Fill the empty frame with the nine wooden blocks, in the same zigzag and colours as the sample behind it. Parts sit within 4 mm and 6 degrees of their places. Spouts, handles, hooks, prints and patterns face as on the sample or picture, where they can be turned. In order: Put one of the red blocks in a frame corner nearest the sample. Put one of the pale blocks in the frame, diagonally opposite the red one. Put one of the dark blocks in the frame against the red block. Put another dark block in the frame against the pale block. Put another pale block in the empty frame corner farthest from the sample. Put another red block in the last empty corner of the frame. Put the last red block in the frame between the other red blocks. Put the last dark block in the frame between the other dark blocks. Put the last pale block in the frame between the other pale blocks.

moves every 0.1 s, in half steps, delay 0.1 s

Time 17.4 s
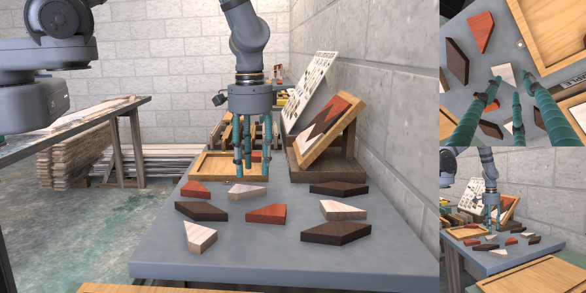C516 R514569429500600500489500599053e486445417

B478446499
B480451500
B483457500
B486465500
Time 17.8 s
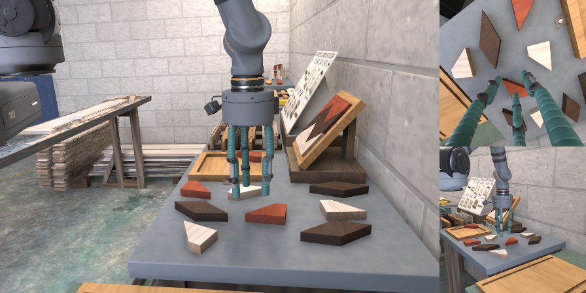C516 R511569403500600500489500599053e482445391

B489473500
B493482500
B497490500
hold
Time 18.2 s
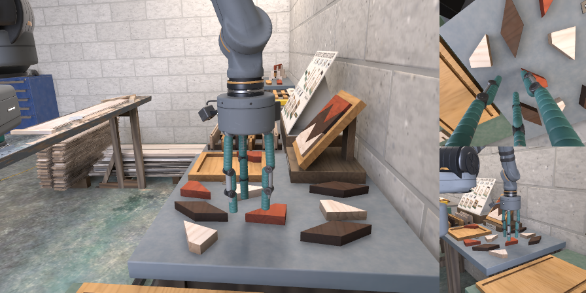C516 R509569389500600500489500599053e480445378

hold
hold
hold
hold
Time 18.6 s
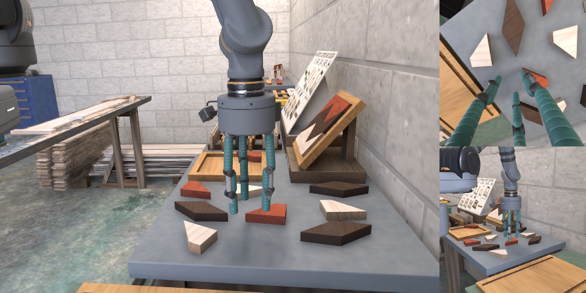C516 R509569389500600500489500599053e480445377

hold
hold
hold
R489500496500506500500
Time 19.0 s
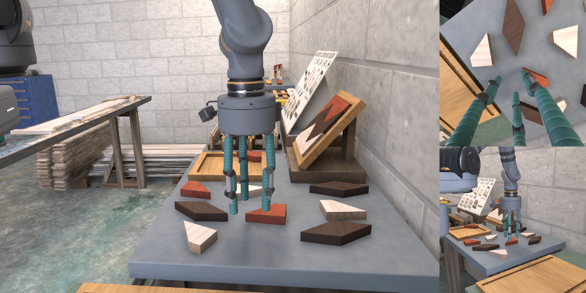C516 R509569389500600500489500599053e480445377

R476500492500512500509
R452502483500524500500
R430506476500536500500
R421512474500540500500
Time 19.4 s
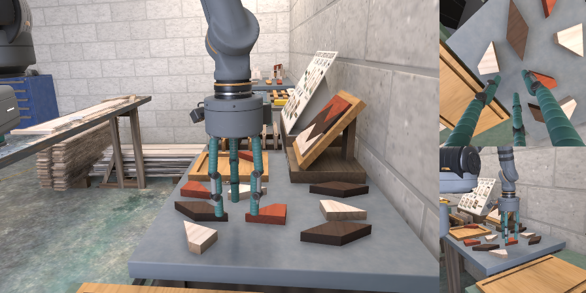C516 R501569386500600500503500600061e479443376

R423518475500538500500
R444516481501530502500
R467512487501518502500
hold
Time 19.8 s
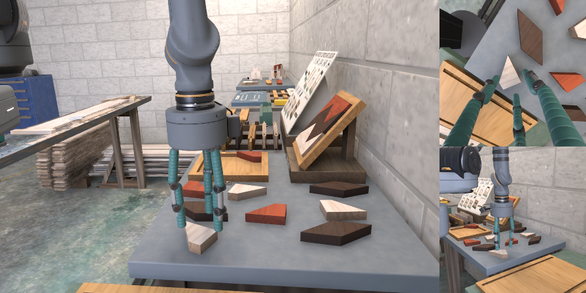C516 R487573381500600500528500596062e477441376

R497502499498502501500
hold
R499500503500500500500
R500500500
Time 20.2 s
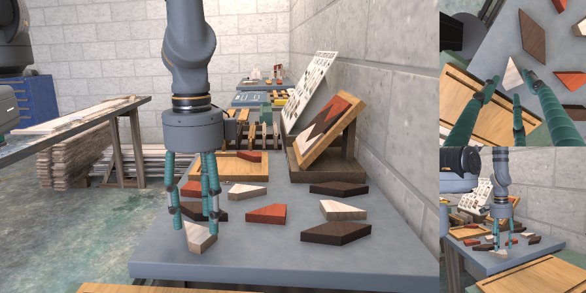C516 R486573381500600500529500596062e477441376

hold
hold
R500506500
R500514500
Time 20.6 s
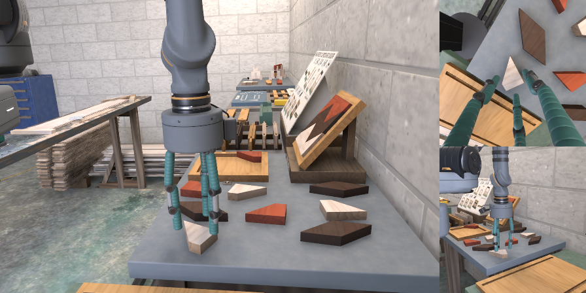C516 R486573381500600500529500596062e477441376

R500520500
R500522500500500500480
R499516498
R500508500
